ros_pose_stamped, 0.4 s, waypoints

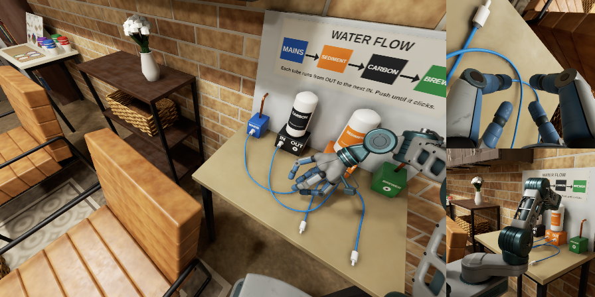R 459 137 102, -30 55 -78, 35 83 44, 42, tips 0 -30 158, 31 0 158, 0 30 158, -31 0 157. Base. Camera 11 200 655, 62 32 -72, 46 -89 0
pose: {position: {x: 0.4593, y: 0.1374, z: 0.1016}, orientation: {x: -0.131, y: -0.935, z: -0.264, w: 0.196}}
gripper: {position: 0.0419}
thumb: {thumb_x: 0.0000, thumb_y: -0.0305, thumb_z: 0.1576}
index: {index_x: 0.0308, index_y: 0.0000, index_z: 0.1577}
middle: {middle_x: 0.0000, middle_y: 0.0304, middle_z: 0.1576}
ring: {ring_x: -0.0307, ring_y: 0.0000, ring_z: 0.1572}
base: {forward: 0.0000, left: 0.0000, turn_left: 0.000}

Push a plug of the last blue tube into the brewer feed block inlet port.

pose: {position: {x: 0.4314, y: 0.1072, z: 0.0894}, orientation: {x: 0.086, y: -0.938, z: -0.214, w: 0.257}}
gripper: {position: 0.0423}
index: {index_x: 0.0312, index_y: 0.0000, index_z: 0.1577}
middle: {middle_x: 0.0000, middle_y: 0.0296, middle_z: 0.1573}
ring: {ring_x: -0.0306, ring_y: 0.0000, ring_z: 0.1571}
base: {forward: -0.0001, left: 0.0000, turn_left: 0.000}
